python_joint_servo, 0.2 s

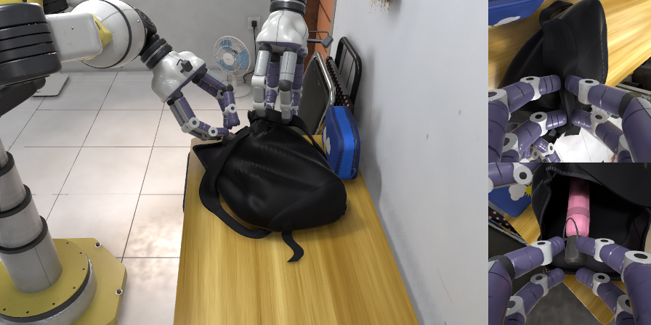R joints 107 -15 -105 96 -120 88 54, 651 245 66, 73 -1 -68, -34 -87 -35, 16, tips 30 -20 235, 29 22 235, -29 23 235, -29 -21 235. L joints 103 43 -94 87 -60 67 -46, 812 193 169, 11 -56 -82, 3 -82 57, 2, tips 29 3 228, 29 -25 228, -29 -15 222, -29 13 223. Torso joints 450. Camera 1091 -689 741, -30 73 -61, 93 38 0
right.servo_j([1.871, -0.255, -1.826, 1.667, -2.087, 1.533, 0.938])
right.gripper.move(0.016)
right.move_thumb(0.030, -0.020, 0.235)
right.move_index(0.029, 0.022, 0.235)
right.move_middle(-0.029, 0.023, 0.235)
right.move_ring(-0.029, -0.021, 0.235)
left.servo_j([1.795, 0.758, -1.635, 1.516, -1.050, 1.166, -0.804])
left.gripper.move(0.002)
left.move_thumb(0.029, 0.003, 0.228)
left.move_index(0.029, -0.025, 0.228)
left.move_middle(-0.029, -0.015, 0.222)
left.move_ring(-0.029, 0.013, 0.223)
torso.move(0.450)

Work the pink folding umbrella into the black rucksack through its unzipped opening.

right.servo_j([1.854, -0.257, -1.822, 1.670, -2.127, 1.549, 0.949])
right.gripper.move(0.012)
right.move_thumb(0.030, -0.018, 0.234)
right.move_index(0.029, 0.020, 0.234)
right.move_middle(-0.029, 0.020, 0.234)
right.move_ring(-0.029, -0.018, 0.234)
left.servo_j([1.795, 0.758, -1.635, 1.516, -1.048, 1.165, -0.804])
left.gripper.move(0.000)
left.move_thumb(0.029, -0.010, 0.221)
left.move_index(0.029, -0.009, 0.223)
left.move_middle(-0.029, 0.000, 0.215)
left.move_ring(-0.029, -0.002, 0.216)
